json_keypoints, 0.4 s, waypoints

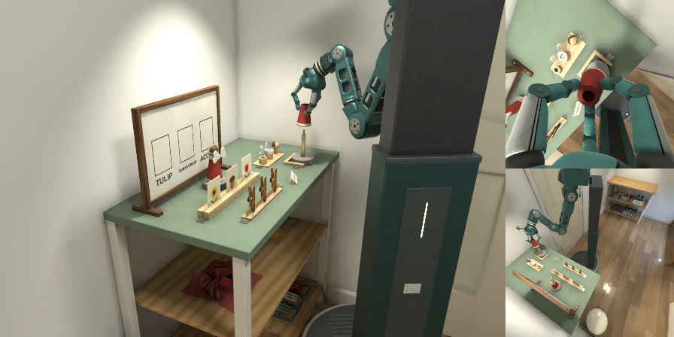R 427 217 221, 22 19 -96, -34 -90 -25, 34, tips 0 -25 152, 23 13 152, -20 12 152. Base. Camera -1028 458 548, 93 -2 -36, -3 -100 -1
{"arm": {"points": [400.9, 194.9, 336.1, 436.1, 241.6, 227.8, 417.5, 192.7, 214.2], "thumb": [0.0, -25.4, 151.6], "index": [23.4, 13.5, 151.9], "middle": [-20.4, 11.8, 151.8]}, "base": [0.0, 0.0, 0.000]}

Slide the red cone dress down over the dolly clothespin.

{"arm": {"points": [400.0, 192.4, 329.5, 431.9, 232.0, 219.1, 418.4, 196.5, 209.4], "thumb": [0.0, -17.4, 148.6], "index": [12.3, 5.5, 146.8], "middle": [-10.4, 5.8, 147.8]}}
